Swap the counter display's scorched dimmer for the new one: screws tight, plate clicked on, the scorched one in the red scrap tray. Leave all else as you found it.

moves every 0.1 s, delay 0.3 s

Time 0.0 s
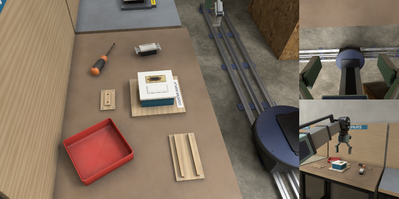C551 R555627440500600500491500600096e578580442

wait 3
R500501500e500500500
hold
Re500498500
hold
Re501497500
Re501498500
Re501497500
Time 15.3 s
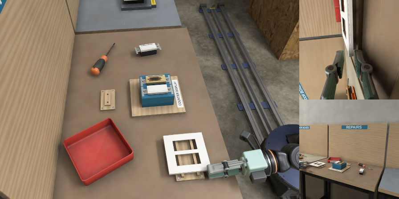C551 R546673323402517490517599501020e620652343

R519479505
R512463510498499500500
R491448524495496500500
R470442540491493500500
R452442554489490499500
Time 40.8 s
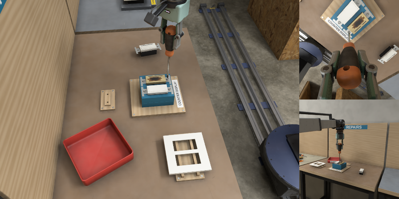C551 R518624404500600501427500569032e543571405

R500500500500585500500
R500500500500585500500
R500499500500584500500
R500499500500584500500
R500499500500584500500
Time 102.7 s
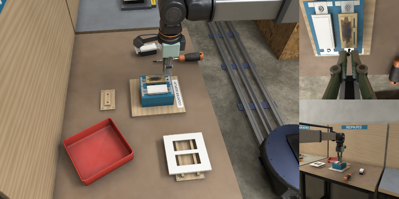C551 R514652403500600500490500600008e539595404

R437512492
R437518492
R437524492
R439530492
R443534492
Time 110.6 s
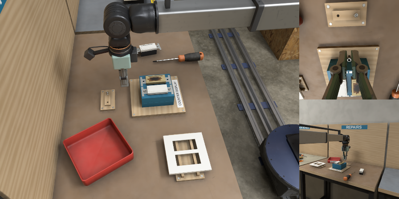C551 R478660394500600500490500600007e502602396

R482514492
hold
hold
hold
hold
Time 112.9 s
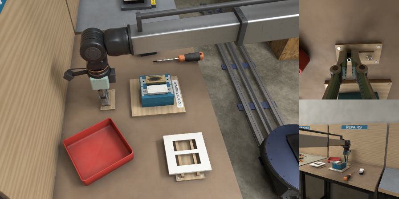C551 R465672388500600500490500600008e490613391

hold
hold
R500492500
R502483501500502500540
R510473504500510500540
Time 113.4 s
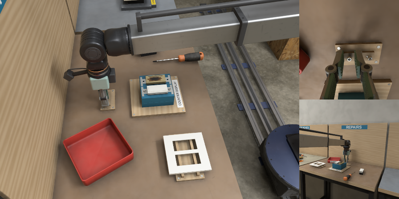C551 R465672388500600500490500600020e490613391

R520469507500521500540
R533470511500535501540
R543474514500545501527
R550479517499552501500
R552483518499554500500
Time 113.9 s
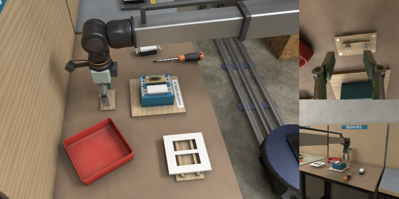C551 R470663390500600500508500600069e495605392

R553485518499555500500
R553487518499556499500
R553489518500556499500
R552492518500556499500
R547497516500550499500
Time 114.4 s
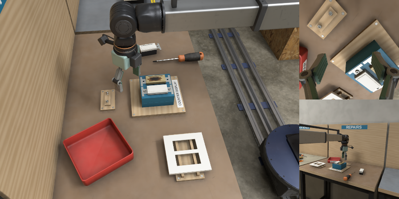C551 R490656396499600500571501570079e515599399

R539503513500542499500
R526510508500528499500
R514515504
R505517502
R501517501
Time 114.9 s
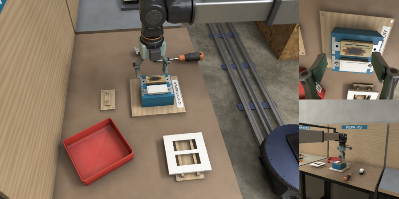C551 R507655402500600500599500515079e532598404

R500514500
R500511500
hold
R500503500500500500460
R500501500500500500460
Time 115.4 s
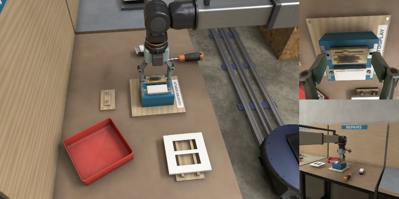C551 R508661403500600500600500509079e533603404

R500500500500500500460
hold
hold
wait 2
R500500500500500500460
R500501500500500500490
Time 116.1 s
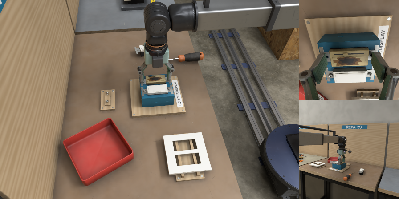C551 R508662403500600500600500509072e533604404

R500500500500500500490
R500500500500500500490
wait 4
R500498500
R500495500
R500488500
R500481500
R500472500
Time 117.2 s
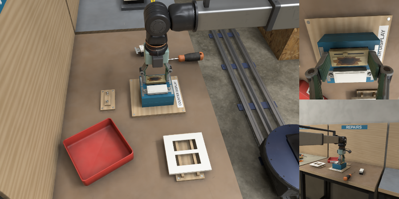C551 R508661403500600500600500509066e533604404

R499467498
R492468488500497500500
R482475474500494500500
R470484457500490500500
R461493445500488500500
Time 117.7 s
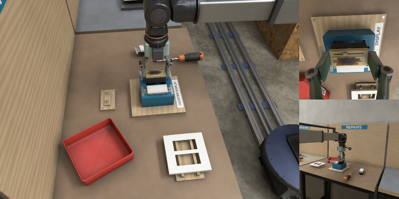C551 R508652402500600500600500510066e533595404

R455500437500486500500
R453504433500486500500
R452507432500485500500
R452508432500485500500
R452510432499485501500
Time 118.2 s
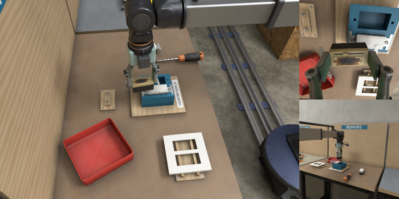C551 R493648382500600500597500525066e518592386

R453511432499485501500
R454512434499485500500
R457513438500486500500
R465512450500489500500
R474510463500492500500
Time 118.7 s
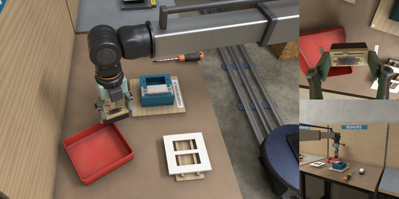C551 R475652356500600500590500544066e499595362

R485506479
R493503489
hold
hold
hold
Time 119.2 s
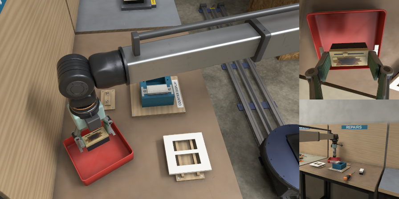C551 R465656342500600500585499553066e489598350

hold
R500504500
R500509500
R500519500
R500527500
R500531500
R500530500
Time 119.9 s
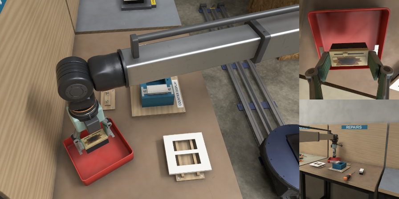C551 R465657342500600500584500554066e488600349

R500523500
R500515500500499501513
R500508500
hold
R500502500500500500500
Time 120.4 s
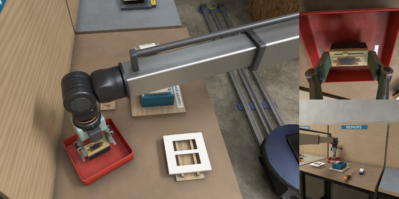C551 R465668342500600500584500554066e488609349

hold
hold
R500495501
R500489500
R500477500
R501467503500500500503
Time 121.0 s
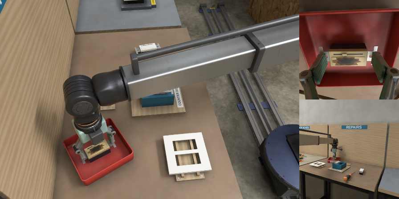C551 R465670342500600500584500554079e488611349

R506464517500501500500
R511467535500502501500
R518476556499503501500
R522483571499504501500
R526489581500505501500
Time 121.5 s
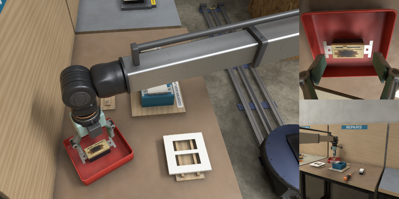C551 R465660344500600500584500554082e490601352

R527494585500506501500
R527497586500506501500
R527499587500506500500
R527500587500506500500
R528502587501507500500
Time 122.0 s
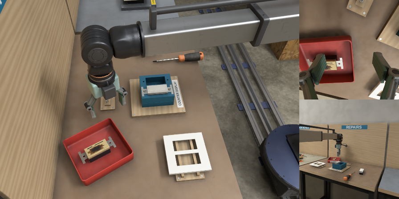C551 R474654372498600499587502549082e501597380

R528503587501507500500
R528504587501507500500
R527505587500507500500
R527507586500508499500
R528509586500508499500
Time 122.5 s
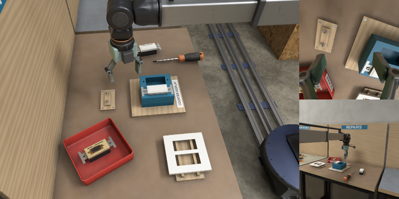C551 R484654402498600500591502541082e510597404

R528512586500508499500
R527515583501508498500
R524518576501507498500
R517522555
R510523533500503499500
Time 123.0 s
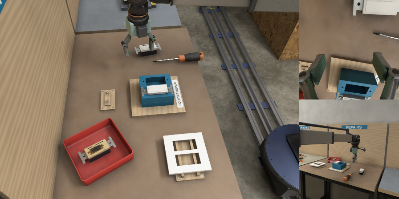C551 R496658439498600499595502531082e523601439

R505518514
hold
hold
hold
R500501500
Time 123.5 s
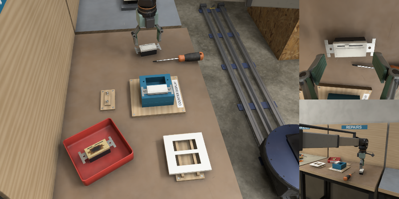C551 R501665456500600499597500526082e526607451

hold
R500501500
R500506500
R500511500
R500514500
R500514500
R500510500
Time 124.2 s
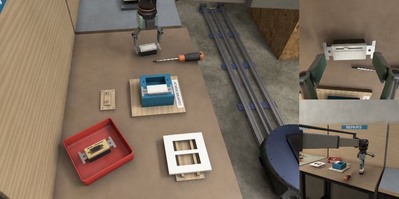C551 R502667456500600500597500526082e526609452

hold
hold
R500500500500500500460
R500500500500500500460
R500500500500500500460
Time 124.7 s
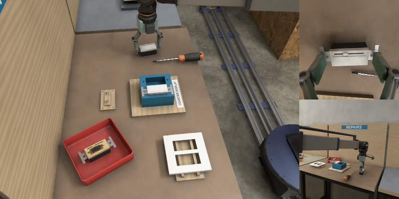C551 R502671456500600500597500526082e526612452

R500500500500500500460
R500500500500500500490
R500500500500500500490
R500500500500500500490
hold
